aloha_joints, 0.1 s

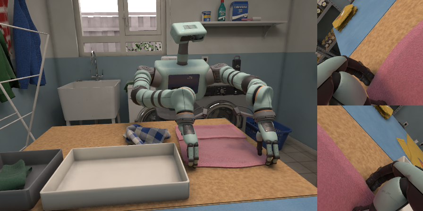R joints 90 28 -46 51 66 -86 66, 754 -111 833, -4 0 -100, 100 -7 -4, 42, tips 12 11 105, 18 68 105, 4 64 105. L joints 96 31 -61 43 81 -72 51, 770 125 833, -4 0 -100, -100 7 4, 41, tips 12 -13 105, 18 -69 105, 4 -64 105. Torso joints 129. Base. Camera 1302 -261 1161, -96 9 -25, 10 100 -2
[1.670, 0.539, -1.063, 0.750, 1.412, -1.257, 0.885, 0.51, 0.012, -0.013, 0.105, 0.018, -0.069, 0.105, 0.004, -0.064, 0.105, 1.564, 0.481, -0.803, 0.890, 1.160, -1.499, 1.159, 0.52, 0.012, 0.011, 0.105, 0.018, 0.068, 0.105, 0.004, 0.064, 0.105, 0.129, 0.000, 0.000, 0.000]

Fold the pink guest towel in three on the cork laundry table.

[1.664, 0.539, -1.066, 0.754, 1.410, -1.255, 0.887, 0.30, 0.013, -0.016, 0.105, 0.018, -0.064, 0.105, 0.004, -0.059, 0.105, 1.562, 0.480, -0.803, 0.889, 1.167, -1.511, 1.160, 0.29, 0.013, 0.015, 0.105, 0.018, 0.064, 0.105, 0.004, 0.059, 0.105, 0.129, 0.000, 0.000, 0.000]
